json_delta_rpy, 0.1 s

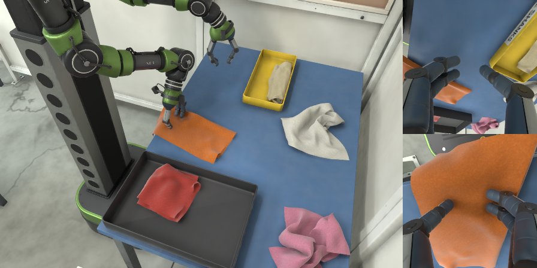R 280 22 18, 1 0 -100, 8 100 0, 48, tips 0 -33 146, 12 32 147, -12 32 147. L 380 259 152, 10 -11 -99, 91 42 5, 29, tips 0 23 145, 12 -23 147, -12 -22 146. Base. Camera 682 -713 892, -24 61 -75, 93 37 0

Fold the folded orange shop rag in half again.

{}
